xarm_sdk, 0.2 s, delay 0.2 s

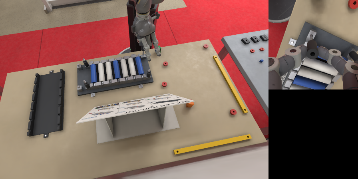R 364 136 979, 3 5 -100, 62 78 6, 15, tips 0 -22 175, 30 102 174, 0 16 177, -30 95 176. Base. Camera 927 283 1594, -41 -16 -90, -31 95 -3
arm.set_servo_cartesian([363.7, 135.8, 978.8, 176.7, -0.3, 141.4])
arm.set_gripper_position(81)
arm.move_thumb(0.0, -21.6, 175.2)
arm.move_index(30.3, 101.5, 174.2)
arm.move_middle(0.0, 16.2, 177.3)
arm.move_ring(-30.3, 94.9, 175.9)
base.move(0.0, 0.0, 0.0)

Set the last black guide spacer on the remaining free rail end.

arm.set_servo_cartesian([364.6, 135.4, 931.7, 176.7, -0.3, 141.4])
arm.set_gripper_position(1)
arm.move_thumb(0.0, -9.4, 170.6)
arm.move_index(30.3, 108.3, 169.7)
arm.move_middle(0.0, -3.6, 169.2)
arm.move_ring(-30.3, 94.5, 176.1)
